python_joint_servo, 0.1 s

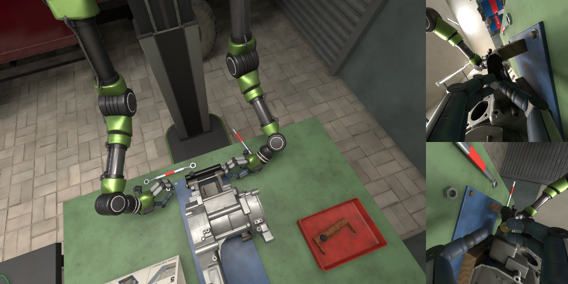R joints 19 10 71 30 -87 -138, 473 -184 862, -23 89 -40, -40 29 87, 27, tips 0 -23 130, 12 22 131, -12 21 130. L joints 8 5 61 62 -66 -139, 480 47 864, 0 -100 1, 48 -1 -88, 4, tips 0 10 143, 12 -11 145, -12 -11 145. Torso joints 725. Base. Camera 721 -56 1682, -43 10 -90, 33 94 -5
right.servo_j([0.329, 0.180, 1.233, 0.520, -1.516, -2.404])
right.gripper.move(0.027)
right.move_thumb(0.000, -0.023, 0.130)
right.move_index(0.012, 0.022, 0.131)
right.move_middle(-0.012, 0.021, 0.130)
left.servo_j([0.138, 0.086, 1.071, 1.084, -1.154, -2.422])
left.gripper.move(0.004)
left.move_thumb(0.000, 0.010, 0.143)
left.move_index(0.012, -0.011, 0.145)
left.move_middle(-0.012, -0.011, 0.145)
torso.move(0.725)
base.move(0.000, 0.000, 0.000)

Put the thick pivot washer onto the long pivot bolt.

right.servo_j([0.257, 0.099, 1.425, 0.357, -1.411, -2.565])
right.gripper.move(0.028)
right.move_index(0.012, 0.022, 0.130)
right.move_middle(-0.012, 0.022, 0.130)
left.servo_j([0.137, 0.084, 1.075, 1.081, -1.152, -2.418])
left.gripper.move(0.000)
left.move_thumb(0.000, 0.002, 0.140)
left.move_index(0.012, -0.004, 0.143)
left.move_middle(-0.012, -0.003, 0.143)
